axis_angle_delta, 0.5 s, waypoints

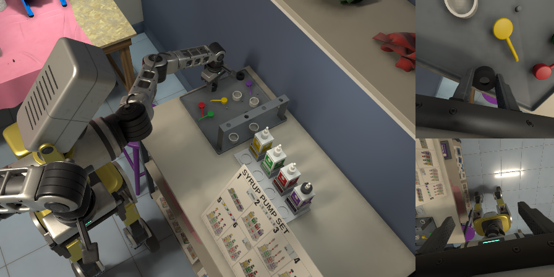R 340 -25 587, 0 0 -100, 0 -100 0, 110. L -152 701 40, -1 0 -100, 13 -99 0, 36. Base. Camera 642 -20 1302, -40 36 -84, 62 78 4

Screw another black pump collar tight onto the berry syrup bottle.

right position: 0.0 0.0 0.0
left position: 11.8 -1.5 8.6; rotation: 0.00 0.02 1.00 31.6; gripper: 0.0
base: 0.0 0.0 0.0
